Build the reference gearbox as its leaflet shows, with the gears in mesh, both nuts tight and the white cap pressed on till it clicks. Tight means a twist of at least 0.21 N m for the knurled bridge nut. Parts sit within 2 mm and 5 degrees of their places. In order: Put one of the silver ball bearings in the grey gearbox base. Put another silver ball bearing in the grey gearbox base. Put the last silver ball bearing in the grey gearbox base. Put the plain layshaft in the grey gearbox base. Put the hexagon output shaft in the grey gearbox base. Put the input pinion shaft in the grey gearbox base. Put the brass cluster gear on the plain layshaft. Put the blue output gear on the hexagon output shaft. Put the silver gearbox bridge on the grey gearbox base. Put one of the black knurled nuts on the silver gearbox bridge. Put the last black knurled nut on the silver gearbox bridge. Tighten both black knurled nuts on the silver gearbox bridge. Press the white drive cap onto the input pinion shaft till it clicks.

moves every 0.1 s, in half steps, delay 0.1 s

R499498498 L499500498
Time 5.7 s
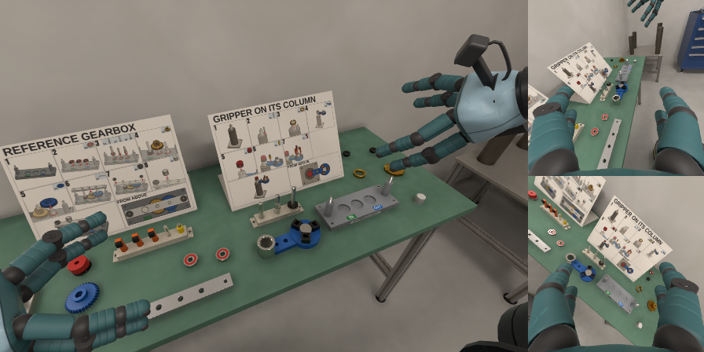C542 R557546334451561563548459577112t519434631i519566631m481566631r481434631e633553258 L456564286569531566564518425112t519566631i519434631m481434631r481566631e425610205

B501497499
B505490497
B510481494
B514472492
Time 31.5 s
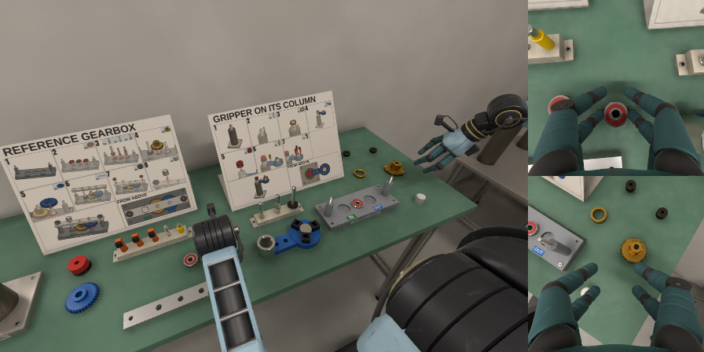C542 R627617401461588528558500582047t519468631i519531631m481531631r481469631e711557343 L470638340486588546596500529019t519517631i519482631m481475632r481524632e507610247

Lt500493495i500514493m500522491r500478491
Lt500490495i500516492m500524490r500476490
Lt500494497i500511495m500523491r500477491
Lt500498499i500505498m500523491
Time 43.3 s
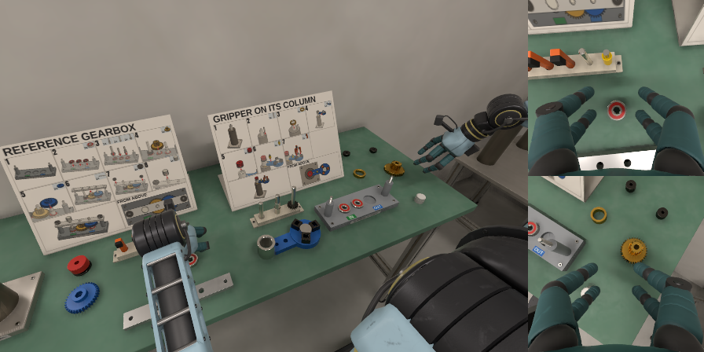C542 R627617402461588528558500582047t519468631i519531631m481531631r481469631e711557343 L450630336487587547596500528057t519537631i519464631m481464631r481536631e493597245

L503536501t500494499i500511499m500511499r500490499
L502534499t500496500i500505500m500505500r500495500
L502530499t500491498i500511498m500511498r500488498
L502522499t500502500i500496500m500496500r500504500
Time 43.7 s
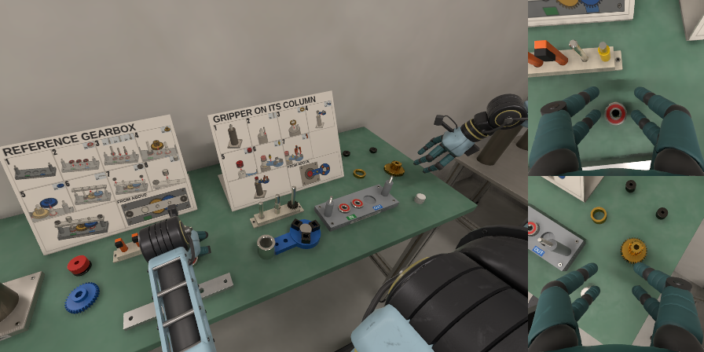C542 R627617402461588528558500582047t519468631i519531631m481531631r481469631e711557343 L450635337487587547596500528043t519530631i519472631m481472631r481528631e494599245

Lt500495501i500505501m500505501r500496501
L501506497t500490501i500510501m500498501r500490501
Li500511501m500499501r500489501
Lt500493500i500505500m500502500r500497500
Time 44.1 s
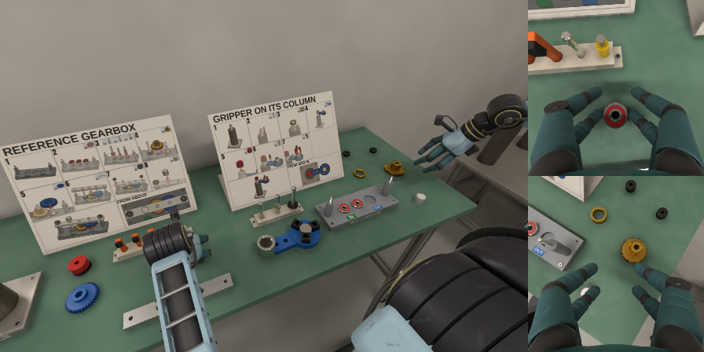C542 R627617402461588528558500582047t519468631i519531631m481531631r481469631e711557343 L450638337486587547596500528033t519525631i519476631m481474631r481525631e495599245

Lt500500499i500502498m500510498r500495498
Lt500497497i500509495m500519495r500488495
L500500500498500501500t500491495i500517492m500526491r500480491
Lr500479491
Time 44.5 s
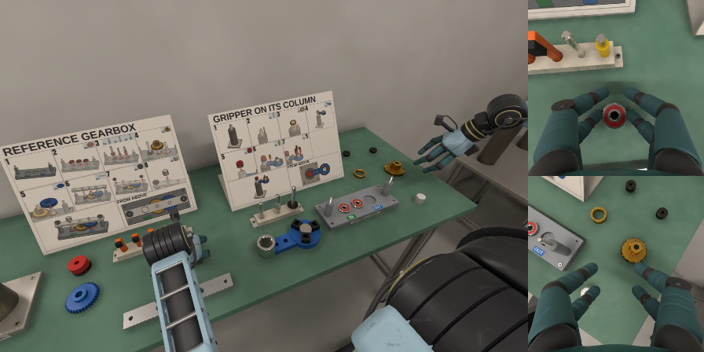C542 R627617402461588528558500582047t519468631i519531631m481531631r481469631e711557343 L450638337486587547596500528016t519517629i519486629m481474631r481522631e495599245

Li500510496m500524492
L501498497i500503499
hold
hold
hold
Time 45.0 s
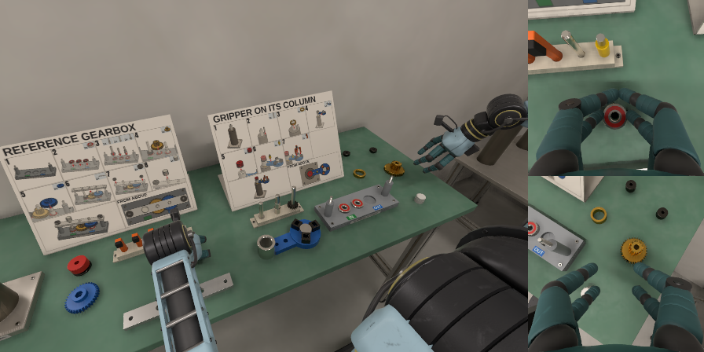C542 R627617402461588528558500582047t519468631i519531631m481531631r481469631e711557343 L450638337486588546596500528000t519510627i519496625m481475631r481522631e495599245

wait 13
L502474499
L507446501500504500500e491492504
L529420508500516500500
L557408518500528500500
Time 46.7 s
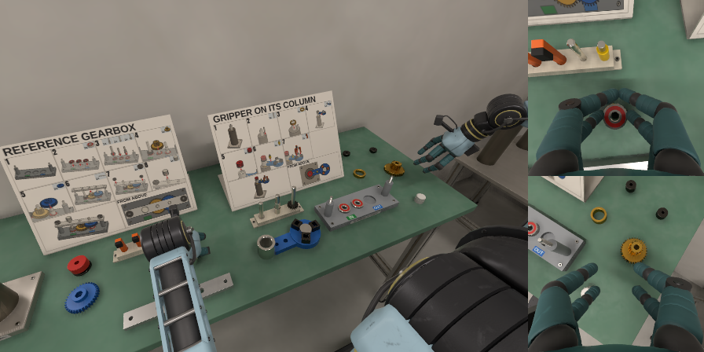C542 R627617402461588528558500582047t519468631i519531631m481531631r481469631e711557343 L451634337487588546596500527000t519510627i519496625m481475631r481522631e494598245

L587414528500536500500
L609426536500540500500
L624444541499540498500e485492521
L632456544501542497500e488498529
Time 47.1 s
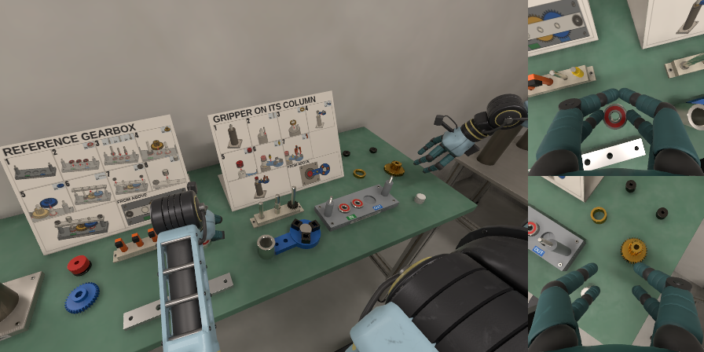C542 R627617402461588528558500582047t519468631i519531631m481531631r481469631e711557343 L464621341495588548600501509000t519510627i519496625m481476631r481522631e491595246

L634466545501542497500e489502537
L636472545501542497500e487500544
L636476545499542498500e489504554
L639478546501542497500e493508563
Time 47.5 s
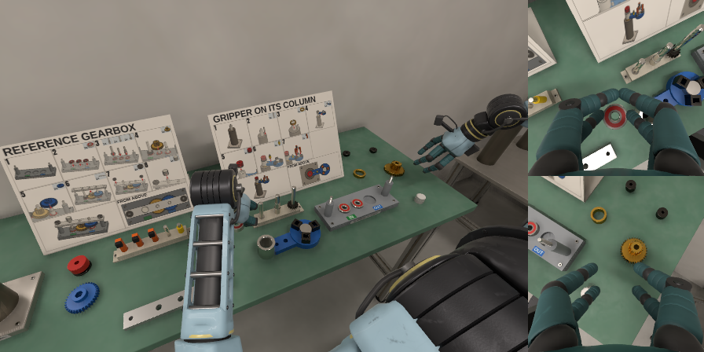C542 R627617402461588528558500582047t519468631i519531631m481531631r481469631e711557343 L483616348505588548599500489000t519510627i519496625m481476631r481522631e489595251

L639480546502542499500e499514574
L639480546502542499500e507518581
L639480546502542499500e515520591
L637480546501540497500e520518600
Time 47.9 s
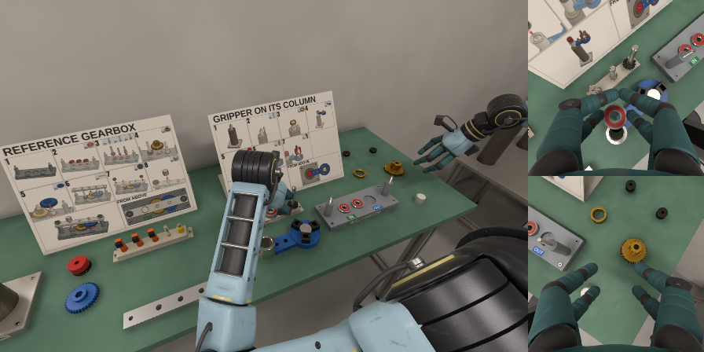C542 R627617402461588528558500582047t519468631i519531631m481531631r481469631e711557343 L508612356516588545593501464000t519510627i519496625m481476631r481522631e488597262

L639480546501540497500e528516603
L639480546501542497500e534514607
L639480546502542499500e544510610
L639480546502542499500e550504609
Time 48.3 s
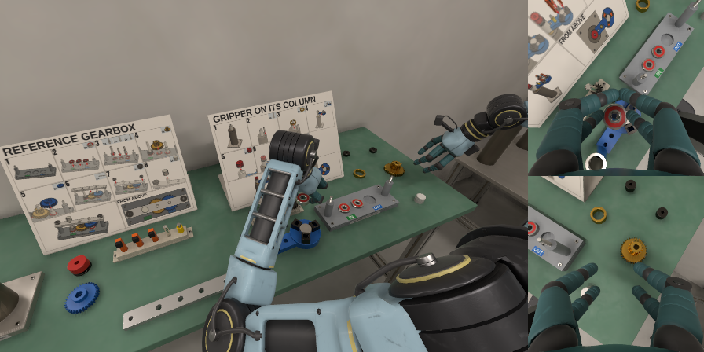C542 R627617402461588528558500582047t519468631i519531631m481531631r481469631e711557343 L531610364526588540583500445000t519510627i519496625m481476631r481522631e492599278

L639480546502542499500e556498609
L639482546500542500500e561492605
L640486548502542499500e566488601
L640492548502540499500e572484594
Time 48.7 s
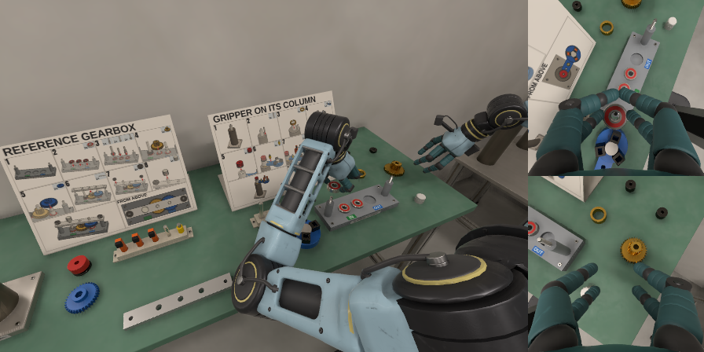C542 R627617402461588528558500582047t519468631i519531631m481531631r481469631e711556343 L550607370534588533570500429000t519510627i519496625m481476631r481522631e501600295

L639502546502540499500e575484586
L636514543501540497500e578482577
L621542538501540497500e572490555
L601570531502538499500e564500535
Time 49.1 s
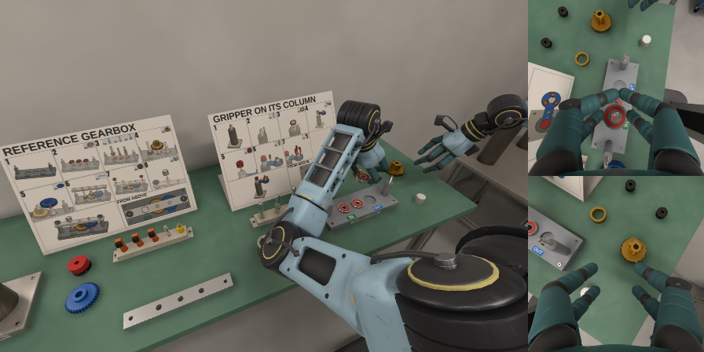C542 R627617402461588528558500582047t519468631i519531631m481531631r481469631e711557343 L575608379541588523550499414000t519510627i519496625m481476631r481522631e513597310

L566596519502528499500e543516506
L534610510
L512604502
L503584497
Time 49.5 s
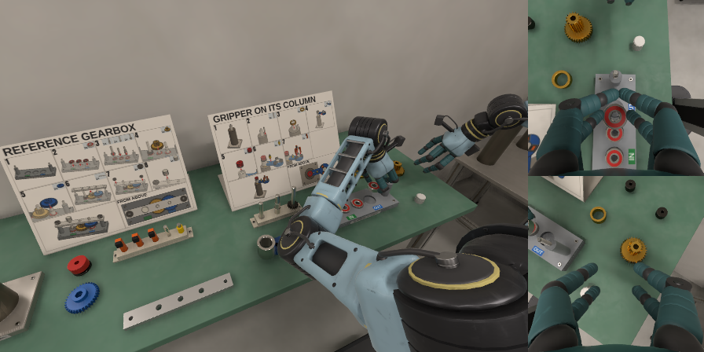C542 R627617402461588528558500582047t519468631i519531631m481531631r481469631e711557343 L586623382544588517537499407000t519510627i519496625m481476631r481522631e521598313

L501552497
L500526496
hold
hold
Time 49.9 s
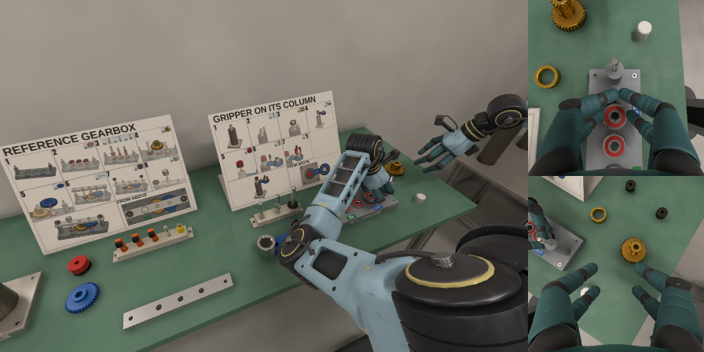C542 R627617402461588528558500582047t519468631i519531631m481531631r481469631e711556343 L586632382545588517537499407000t519510627i519496625m481476631r481522631e521601310

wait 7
L497498499
hold
hold
hold
hold
hold
L499502498
L500506500
hold
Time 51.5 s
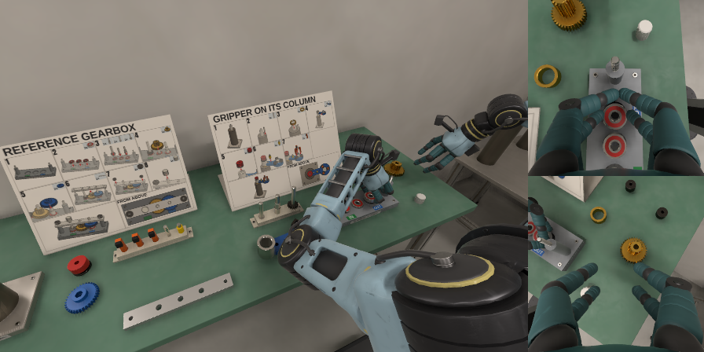C542 R627617402461588528558500582047t519468631i519531631m481531631r481469631e711556343 L586632382545588517537500407000t519510627i519496625m481476631r481522631e521601310

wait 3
L499500496t500499500
Lt500503501i500496501m500518494r500484494
L499502498t500512503i500485505m500506498r500496498
L499500498t500518504i500476506m500496500r500506500
